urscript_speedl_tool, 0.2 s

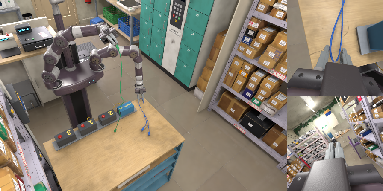R -127 518 929, 42 -14 -90, -82 37 -44, 7. L 46 1317 1278, 12 87 -48, -97 -2 -26, 32. Base. Camera 1358, 4 70 71, 100 -5 0

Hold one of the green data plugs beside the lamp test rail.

speedl(in_tool([-0.101, -0.131, -0.030, 0.39, 0.10, 0.15]), a=5) # right
rq_move(255) # right
speedl(in_tool([0.000, 0.001, -0.089, 0.00, 0.00, 0.00]), a=5) # left
rq_move(167) # left
set_base([0.000, 0.000, 0.00])
